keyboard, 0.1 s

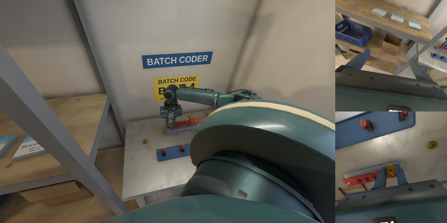R 16 495 494, 0 100 -1, -98 0 -19, 25. L -436 244 -200, -30 49 81, 93 -2 36, 110. Base. Head -49 39. Camera 596, 0 63 78, 100 0 0

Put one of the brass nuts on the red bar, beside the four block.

R> w7 q6 x8
